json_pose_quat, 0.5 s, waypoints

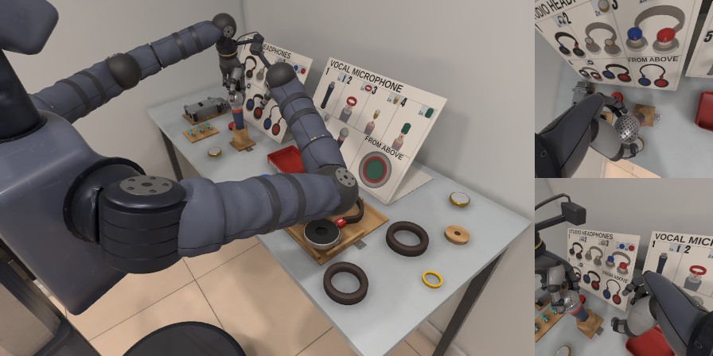R 660 3 208, 8 66 -74, 99 -12 0, 29, tips 15 16 124, 15 78 126, 6 44 74, -10 40 66, -22 39 60. L 672 156 180, -45 -13 -89, -80 -38 46, 59, tips 15 -10 125, 24 -83 125, 6 -84 125, -10 -41 65, -22 -40 58. Base. Camera -62 -545 637, 60 50 -62, 58 -81 -9
{"right": {"position": [0.660, 0.003, 0.208], "rotation": [0.238, -0.699, -0.619, -0.268], "gripper": 0.029, "thumb": [0.015, 0.016, 0.124], "index": [0.015, 0.078, 0.126], "middle": [0.006, 0.044, 0.074], "ring": [-0.010, 0.040, 0.066], "little": [-0.022, 0.039, 0.060]}, "left": {"position": [0.672, 0.156, 0.180], "rotation": [0.180, 0.815, -0.528, -0.158], "gripper": 0.059, "thumb": [0.015, -0.010, 0.125], "index": [0.024, -0.083, 0.125], "middle": [0.006, -0.084, 0.125], "ring": [-0.010, -0.041, 0.065], "little": [-0.022, -0.040, 0.058]}, "base": [0.000, 0.000, 0.000]}

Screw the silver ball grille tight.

{"right": {"position": [0.659, 0.003, 0.208], "thumb": [0.016, 0.016, 0.124], "little": [-0.022, 0.039, 0.059]}, "left": {"position": [0.670, 0.158, 0.181], "rotation": [0.235, 0.970, -0.035, -0.041], "gripper": 0.060, "index": [0.024, -0.084, 0.125], "ring": [-0.010, -0.040, 0.066], "little": [-0.021, -0.039, 0.060]}}
